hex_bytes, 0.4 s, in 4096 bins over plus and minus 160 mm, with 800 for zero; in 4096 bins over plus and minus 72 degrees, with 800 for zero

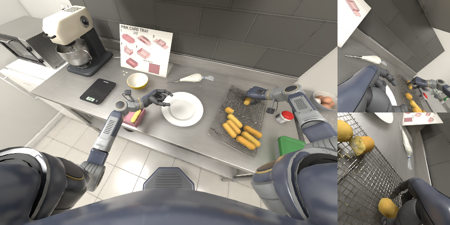R 521 599 467, 23 93 29, -78 0 63, 26, tips 21 17 125, 21 76 126, 5 40 63, -10 38 59, -21 38 54. L 0 470 368, 96 12 -26, -26 0 -97, 27, tips 22 -16 125, 21 -77 125, 6 -40 64, -10 -38 59, -21 -38 54. Base. Head 0 58. Camera 640, 0 85 53, 100 0 0

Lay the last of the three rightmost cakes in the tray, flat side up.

800800800800800800E878008A6800800776801800800800800800800800800800800800800800800800B6B800800800800800800800800800800800800800800800800800800800800
